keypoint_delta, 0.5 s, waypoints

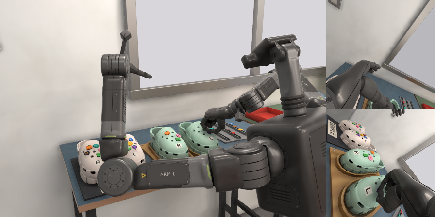R 177 411 1066, -22 93 30, -89 -31 32, 0, tips 17 40 106, 19 52 107, 6 43 73, -10 40 66, -21 39 59. L -100 150 991, 58 38 72, 77 3 -64, 96, tips 15 12 123, 21 -106 124, 4 -106 125, -13 -107 122, -28 -104 102. Base. Camera 509, -1 27 96, 100 3 0

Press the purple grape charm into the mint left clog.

R497522506500501499500501499t504522483i505478483m501500495r500500495l501501496 L502499498
